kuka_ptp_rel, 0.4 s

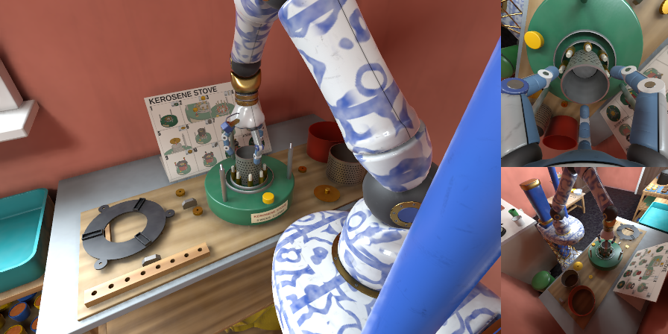R joints -47 30 -50 111 29 53 -16, 480 51 957, 0 0 -100, 100 -3 0, 87, tips 0 -51 146, 44 26 146, -45 26 146. Torso joints 539. Base. Camera -107 336 1366, 73 -36 -58, -46 -89 -3

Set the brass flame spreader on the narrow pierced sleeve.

PTP_REL {A1 -3.62, A2 -9.39, A3 -7.23, A4 -0.08, A5 -8.87, A6 6.92, A7 6.72}
GRIP(52.3)
SET_thumb({thumb_x 0.0, thumb_y 13.9, thumb_z 0.1})
SET_index({index_x -12.0, index_y -7.1, index_z 0.1})
SET_middle({middle_x 12.0, middle_y -6.9, middle_z 0.1})
